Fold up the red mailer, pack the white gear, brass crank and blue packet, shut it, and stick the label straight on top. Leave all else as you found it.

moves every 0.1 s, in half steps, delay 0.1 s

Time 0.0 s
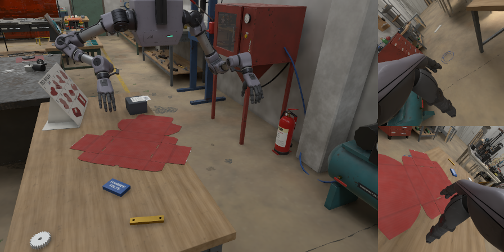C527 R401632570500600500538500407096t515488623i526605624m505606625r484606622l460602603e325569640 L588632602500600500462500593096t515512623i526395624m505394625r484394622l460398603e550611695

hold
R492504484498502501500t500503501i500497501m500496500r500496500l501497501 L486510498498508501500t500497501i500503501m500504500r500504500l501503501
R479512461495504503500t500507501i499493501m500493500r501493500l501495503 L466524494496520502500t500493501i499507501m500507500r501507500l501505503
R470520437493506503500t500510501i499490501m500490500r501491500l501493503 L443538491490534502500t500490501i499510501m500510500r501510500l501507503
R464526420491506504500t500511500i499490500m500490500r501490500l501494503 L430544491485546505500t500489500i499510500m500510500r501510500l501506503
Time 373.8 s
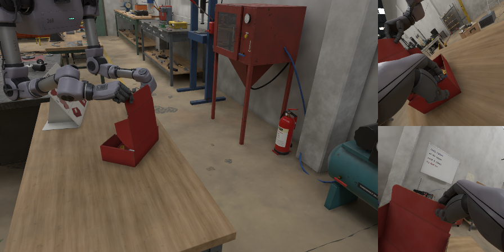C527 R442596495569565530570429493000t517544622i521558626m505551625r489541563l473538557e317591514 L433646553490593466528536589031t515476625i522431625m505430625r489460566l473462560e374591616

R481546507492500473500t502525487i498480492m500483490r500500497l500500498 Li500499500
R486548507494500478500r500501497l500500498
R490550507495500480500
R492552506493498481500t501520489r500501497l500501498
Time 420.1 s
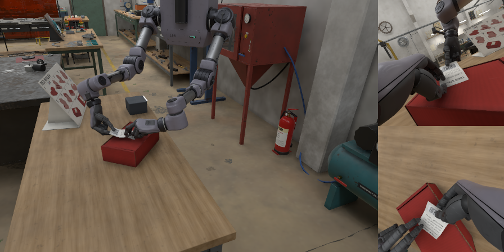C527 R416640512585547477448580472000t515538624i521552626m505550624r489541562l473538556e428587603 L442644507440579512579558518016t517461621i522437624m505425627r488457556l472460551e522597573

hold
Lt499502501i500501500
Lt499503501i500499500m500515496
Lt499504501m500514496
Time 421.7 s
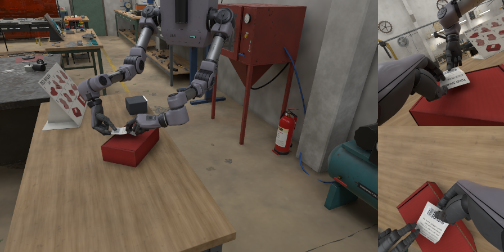C527 R417640512585547477448581472001t515536625i521552626m505551624r489541562l473538556e428587603 L443638508440579513580558518018t517465622i522436625m505428627r488458556l472460551e523599576

Lt499507501i500498500r500501504l500501503
Lt499507501m500506497r500501503l500501503
Lt499507502m500505498r500501503
L503498496t499509502i500496501m500502498l500501502
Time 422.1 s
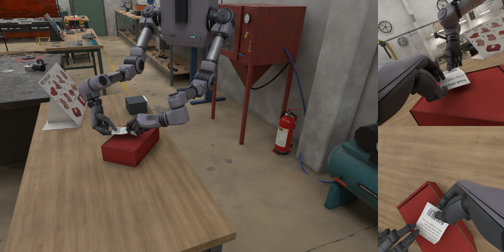C527 R417640512585547477448581472001t515535625i521551625m505551624r489541562l473538556e428587603 L443638508440579513580558518020t517467622i522434625m505429627r489459561l473461555e523599576

L500496496t499514502i501492501m500496499r500501504l500501503
L496494495t499516502i501489501m500492499r500501504l500501504
Ri500499500 L492494497t499511501i501491500
L490494498t499506500r500500502
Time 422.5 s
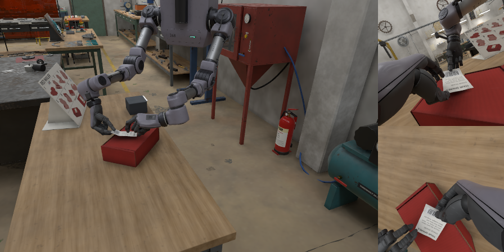C527 R416640512585547477448580472000t515537624i521550625m505551625r489541562l473538556e428587603 L442637507440579513580557518044t515482625i523423626m505423626r489460565l473463559e522599575

L490496498
L490496498
L491496500
L493496499
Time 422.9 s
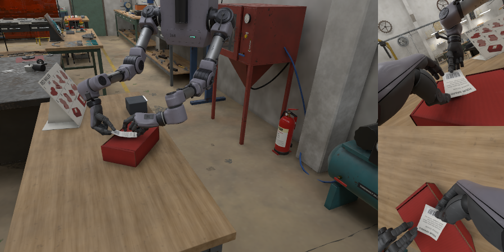C527 R416640512585547477448580472000t515537624i521551625m505551625r489541562l473538556e428587603 L441637507440579513580557518049t515485625i523421626m505422626r489460566l473463559e521598574

L494498501
hold
hold
L500500500
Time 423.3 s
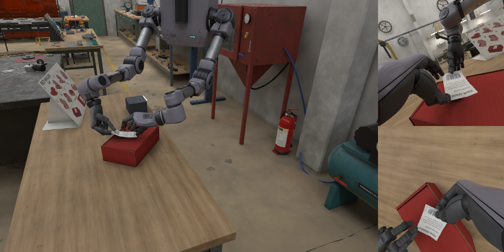C527 R416640512585547477448580472000t515537624i521551625m505551625r489541562l473538556e428587603 L440636507440579513580557518049t515485625i523421626m505422626r489460566l473463559e520597574

hold
L502498499
R500494500 L519496502
R500488500 L535490504
R500486500 L542480505
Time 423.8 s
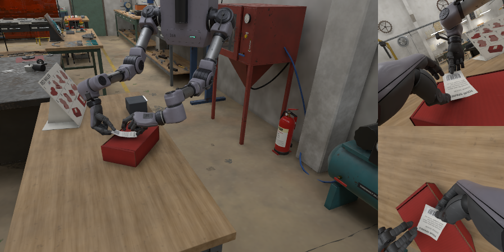C527 R416639512585547477448580472000t515538624i521551625m505551625r489541562l473538556e428587603 L442636507440579513580557518049t515485625i523421626m505422626r489460566l473463559e523599576

R501486502 L537468504
R500474500 L530460503
R500462500t501503499m500498499 L526456503
R500458500 L518470500
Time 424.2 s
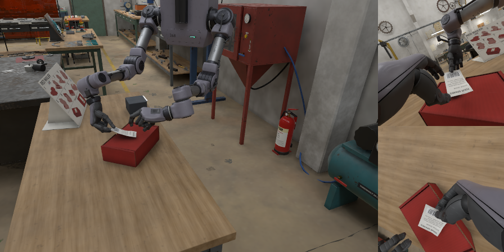C527 R416635512585547477448580472000t515538624i521551625m505551625r489541562l473538556e428588603 L449629508440579513580557518049t515485625i523421626m505422626r489460566l473463559e527603578

R500460500
R500474500
hold
hold
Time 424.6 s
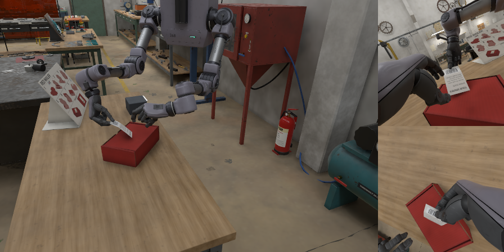C527 R416628512585548477447580472000t515538624i521551625m505550624r489541562l473538556e429588603 L451626508440579513580557518049t515485625i523421626m505422626r489460566l473463559e528603578

hold
R500500500
hold
R499498498
hold
R499498498
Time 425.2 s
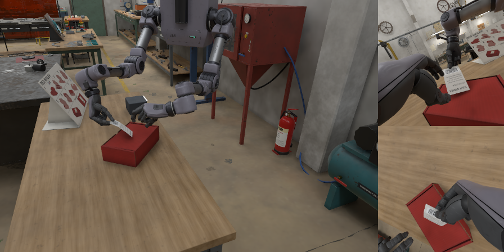C527 R416628512585547477448580472000t515538624i521551625m505550624r489541562l473538556e428588603 L451626508440579513580557518049t515485625i523421626m505422626r489460566l473463559e528603578

hold
hold
R517486485502504499500 L507498488499500485500t500496500i500502500m500502500
R537472471505510497500 L517494474498502468500t500493500i499506500m500506500
R555458457509516496500 L527482459497502451500t500490500i499509500m500509500
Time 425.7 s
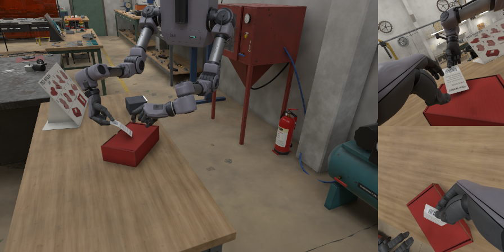C527 R418626510585547476448581474000t515538624i521551625m505550624r489541562l473538556e431586601 L452626507446583513584552518045t515483625i523422626m505423626r489460566l473463559e526601576

R561452456511520495500 L540474453496498440500t500495500i499506500m500505500
R565446456511520495500 L547464454498492435500t500496500i499506500m500506500
R571444458513522494500 L553454457499486432500t500499499i500502499m500502499
R567444460512522497500 L555444461499482436500t501491498i500505499m500505499r500500498l500500499
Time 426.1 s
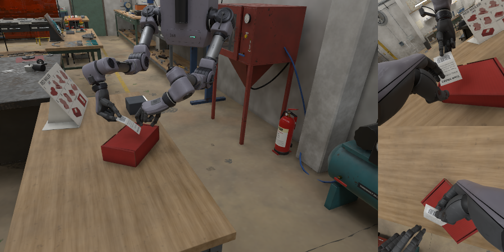C527 R430616501583546468448584487000t515538624i521551625m505550624r489541562l473538556e439579594 L462621497484598510597514520029t515476625i522431626m505432626r489460566l473463559e517591568

R567444464512520497500 L553440466499478441500t500498500i500502500m500501500r500500499l500500501
R559452470508518498500 L547444473498480453500t500497500i500502500m500502500l500499500
R548458475505514497500 L540450481497484466500t501490497i500506498m500506498r500499498l500499498
R527476487 L524472491500490482500t500499500i500501500m500501500r500500501l500501500
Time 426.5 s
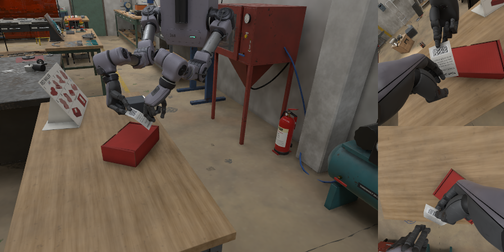C527 R443605493578547459449586501000t515538624i521551625m505550624r489541562l473538556e447572589 L473609490519598509592479533022t515471624i522434625m505434625r489460565l473462559e510581563

R512490497502502499500 Lt500504501i500498501m500498501l500501501
L500500500499500498500
hold
hold
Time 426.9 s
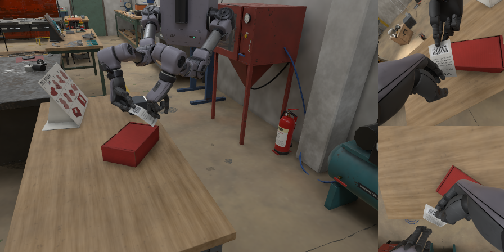C527 R446603492578547458449586503000t515538624i521551625m505550624r489541562l473538556e448571589 L476607489524597510590474536023t515472624i522434625m505434625r489460566l473463560e510580562

B499500499
B493500489
B482499471
B472499455
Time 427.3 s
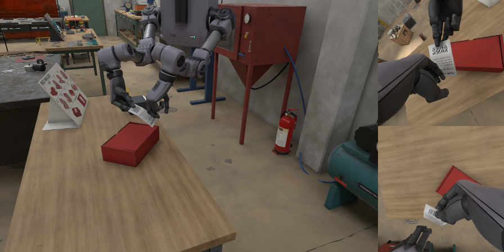C527 R443602494577547457450586503000t515538624i521551625m505550624r489541562l473538556e447571594 L473606491524597509590474534024t515473624i522434625m505434625r489460566l473463560e508580565

B468498450
B472498456
Rt500502500m500499500 B482499472
hold
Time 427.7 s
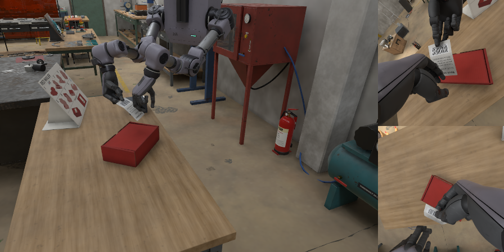C527 R427603516571547447450586510000t515538624i521551625m505550624r489541562l473538556e444571612 L457607509525597506594474522024t515473624i522434625m505434625r489460566l473463560e501580576

hold
hold
hold
hold
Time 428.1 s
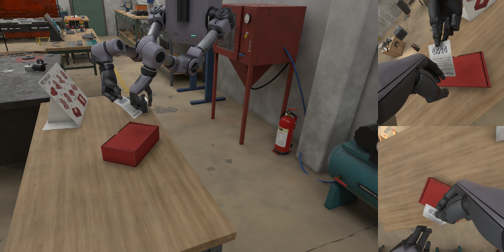C527 R427603516570547447450586510000t515537625i521551625m505550625r489541562l473538556e444571611 L456607508525597505594474522024t515473624i522434625m505434625r489460566l473463560e501580576

hold
hold
R500504500 L500504500
R500516500e500516500 L500516500e500516500
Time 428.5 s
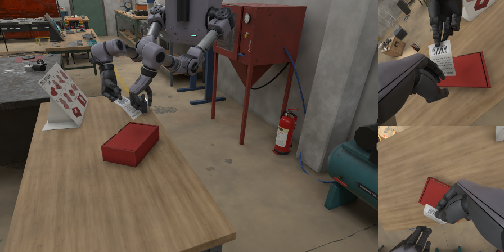C527 R427603516570547447450586510000t515537625i521551625m505550625r489541562l473538556e444571611 L456607509525597505594474522024t515473624i522434625m505434625r489460566l473463560e501580576

R500532500e500534500 L500532500e500532500
R501546502e500544500 L501546502e500544500
R500554500e501546502 L500554500e501546502
R500552500e500546500 L500552500e501546502
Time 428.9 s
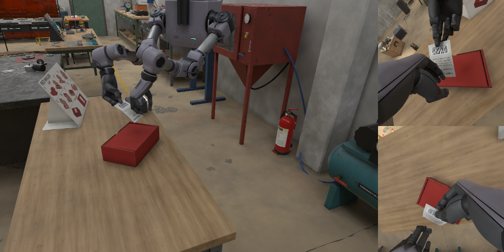C527 R427610516570547447450586510000t515537625i521551625m505550625r489541562l473538556e444579612 L456614509525597506594474522024t515473624i522434625m505434625r489460566l473463560e501588576

R500546500e500544500 L500546500e500544500
R500542500e500544500 L500542500e500544500
R500544500e500544500 L500542500e500544500
R500540500e500542500 L500540500e500542500
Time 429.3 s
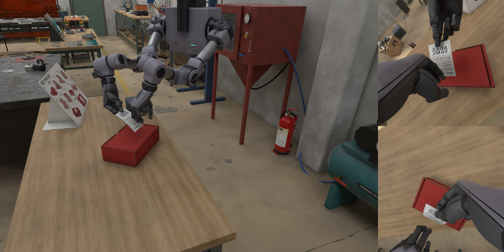C527 R427620516570547447450586510000t515537625i521551625m505550625r489541562l473538556e444588612 L456624509525597505594474522024t515473624i522434625m505434625r489460566l473463560e501597576

R500536500e500540500 L500536500e499540498
R500522500e499534498 L500524500e499532498
hold
hold
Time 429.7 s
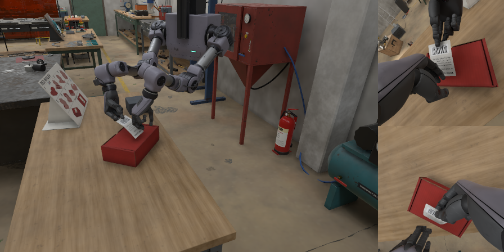C527 R427627516570547447450586510000t515537625i521551625m505550625r489541562l473538556e444595611 L456631509525597506594474522024t515473624i522434625m505434625r489460566l473463560e501604576

R499500498
hold
hold
R502506499501496497500
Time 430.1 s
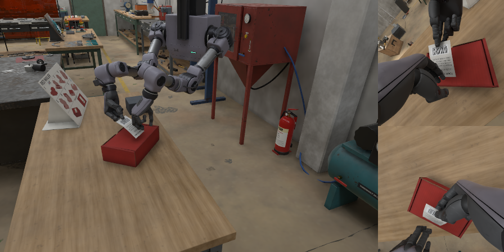C527 R427627516570547447450586510000t515537625i521551625m505550625r489541562l473538556e444594611 L456630509525597506594474522024t515473624i522434625m505434625r489460566l473463560e501604576

R501514497503494496500
R499526498
R500536500500498500500 L500502500
R499540503 L496510502
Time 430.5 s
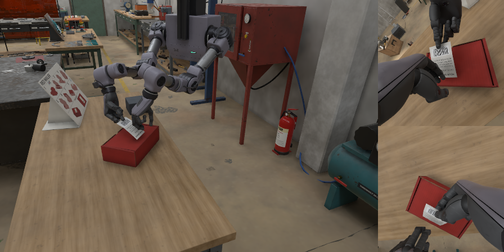C527 R427630516573546449451587510000t515537625i521551625m505550625r489541562l473538556e443594611 L456630509525597505594474522024t515473624i522434625m505434625r489460566l473463560e501604576

R496534502 L490520502
R492528502 L482530504
R490522502 L477534507
R490522502 L475536507
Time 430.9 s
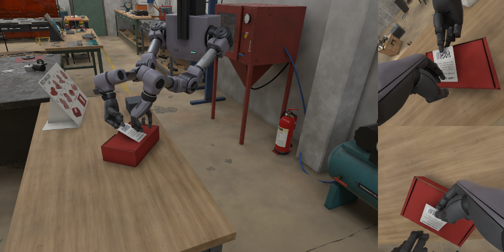C527 R426637516573546449451587510000t515537625i521551625m505550625r489541562l473538556e442594612 L453635509525597506594474521024t515473624i522434625m505434625r489460566l473463560e500604577

R493522503 L478530506500500500500
L488518503
R498506501
L500500500
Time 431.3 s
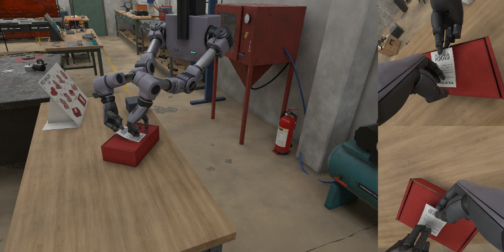C527 R425640517573546449451587510000t515537625i521551625m505550625r489541562l473538556e441595612 L450640510525597506594474521024t515473624i522434625m505434625r489460566l473463560e499604578

hold
L500502500
L500512500
L500520500
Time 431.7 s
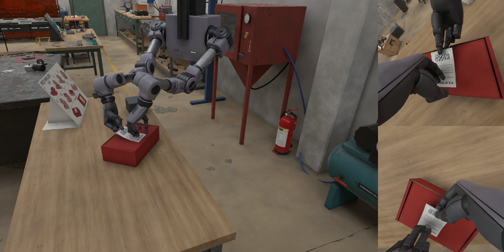C527 R424640517573546449451587510000t515537625i521551625m505550625r489541562l473538556e441595612 L450640510525597506594474521024t515473624i522434625m505434625r489460566l473463560e499604578

L500522500
L500518500
R500500500 L503522501
L505524502i500495501
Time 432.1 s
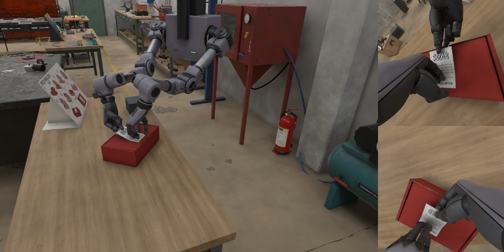C527 R425640517573546449451587510000t515537625i521551626m505550625r489541562l473538556e441595612 L449643510524597505594475521021t515473624i522438624m505436625r489460566l473463560e499604578

L508522503m500496501
Li501492502m500495502
Rt500504498i500497499m500498499 Li501490503m500494502
Li501489503m500493503
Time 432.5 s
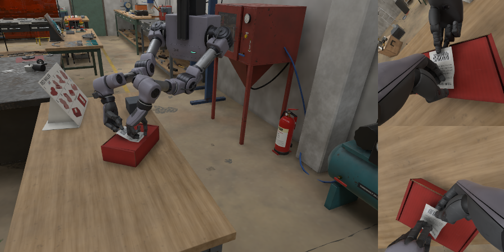C527 R425640516573546449451587510000t515537625i521551626m505550625r489541562l473538556e441595612 L449643510524597505595476521020t515473624i522439623m505437623r489460566l473463560e499605579

Li501488503m500493503
Li501488503m500492503
Li501487503
Li501486504m500492504
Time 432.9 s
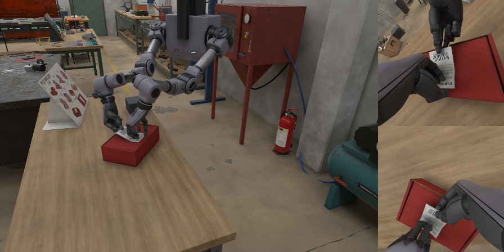C527 R425640516573546449451587510000t514537624i521551625m505550625r489541562l473538556e441595612 L449643510524597505595476521021t515473624i522438624m505436624r489460566l473463560e499605579

Rt500503500i500498500 Li501485504m500491504
R501498502t500501500i500499500m500499500 Li501484504m500491504
Rt500500499i500501500m500501500 Lm500491503
R504496503t500499500 Li502483503m500490503
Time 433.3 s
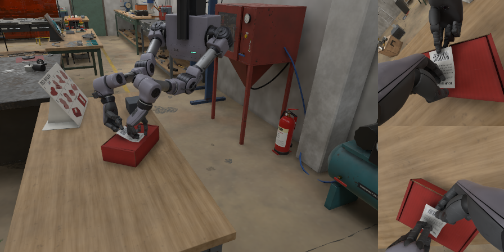C527 R424640516573546449451587510000t514537624i521551626m505550625r489541562l473538556e441595612 L449643510524597505595476521021t515473624i522438625m505435625r489460566l473463560e499605579

R505496502t500499500i500502500m500501500 Li502482503
Rt500499500i501506501m500502500 L506524504
R504498503t500498499i501507500m500504500 Li502481502
Rt500493500i501511499m500509500r500500501l500500501 Li502480502m500490503
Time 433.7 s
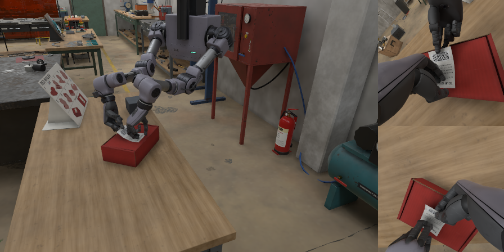C527 R425639516573546449451587510001t514535624i521550626m505552625r489541562l473538556e441595612 L449643510524597505595476521022t515473624i522437625m505435625r489460566l473463560e499605579

R503496501t501490500i502519497m500512500r500499503l500500502 Li502479503m500490504
R501496502t501489501i502523497m500514501r500499503l500500503 Li502479503m500490504
R499494503i502520497r500499503 Li502479503m500490504
Rt500497500i500503501m500507500
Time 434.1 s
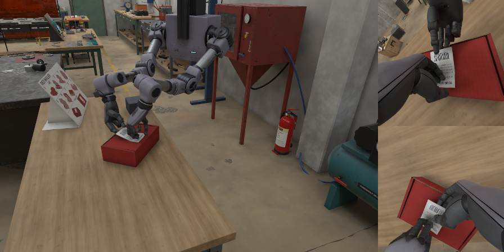C527 R426639516573546449452587510030t515524624i523574623m505566625r489540565l473538558e442595612 L449643510524597505595476521023t515473624i522436625m505434625r489460566l473463560e499605579

Rt500501500i499494503m500505500r500500501 Li502479502
Ri499492503 Li502478502
hold
Rm500504500 Li502478502
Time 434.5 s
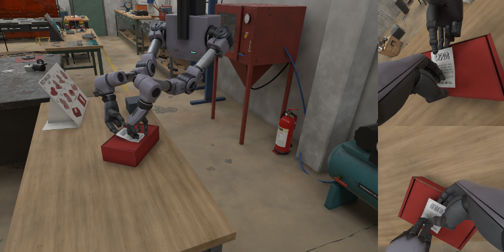C527 R426638516573546449452587510031t515524625i523571626m505569625r489540566l473538559e442595612 L449643510524597505595476521024t515473624i522435625m505434625r489460566l473463560e499605579

hold
Li502478502
R496502502m500504501
R493502503 Li502478502
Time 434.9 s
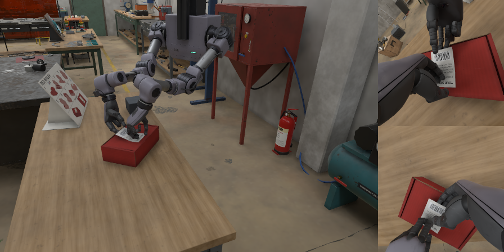C527 R426638516573546449451587510030t515524625i522570626m505569624r489540566l473538559e442595612 L449643510524597505595476521024t515473624i522434625m505433625r489460566l473463560e499605579

R489502505
R486502507 Li502477502
R486502507
R486502507m500504502
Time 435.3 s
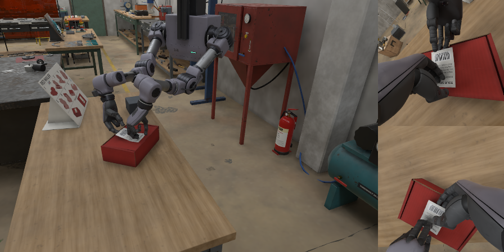C527 R424638517573546449451587510030t515524625i522570626m505569625r489540566l473538559e440595612 L449643510524597505595476521024t515473624i522434625m505433625r489460566l473463560e499605579

R488502508
Rm500503501 Lm500491504
R499500503m500498500
Rm500497499
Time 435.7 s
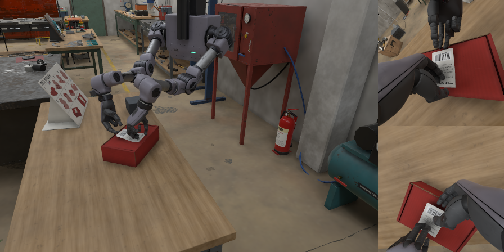C527 R422638518573546449451587510032t515524625i522570626m505573626r489540566l473538559e439595613 L449643510524597505595476521024t515473624i522434625m505433625r489460566l473463560e499605579

Rm500497499
R499500503 L504524505
R486492507 L504514505
R469482510 L504502505i502479502
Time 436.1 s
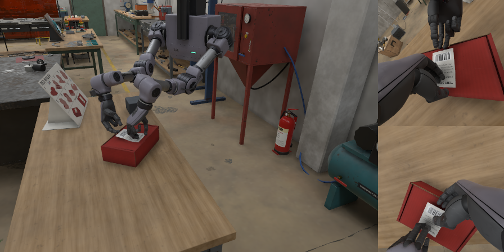C527 R421638518573546449451587510030t515524625i522570626m505570625r489540566l473538559e439595613 L449642510524597505595476521025t515473624i522432625m505433626r489460566l473463560e499605578

R456472514 L503492505i502482502
R451466519 L500486504i501488501m500495501
R455458521 L499488503i500497500m500502498
R457450522 Li499511500m500507497
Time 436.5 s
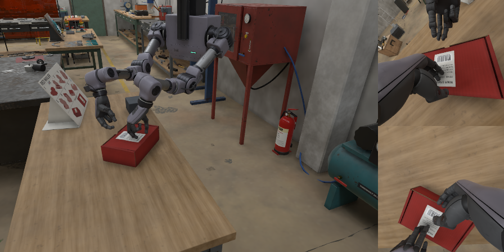C527 R412632521573546449451587510030t515524625i522570626m505570625r489540566l473538559e433594614 L450640510525597506594475521039t515473624i524414628m505425629r489460566l473463560e499604578

R466450521 Li498517498m500507497
R471458518 Li499515498
R485476511 Li499509498m500502499
R495492504 Lm500501500
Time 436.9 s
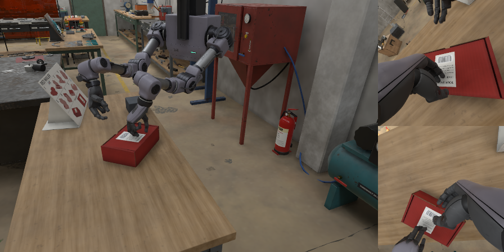C527 R406622525572546449451587510030t515524625i522570626m505570625r489540566l473538559e430593614 L450639510525597506594474521026t515473624i522431626m505433625r489460566l473463560e499604578

hold
R500502500
hold
hold
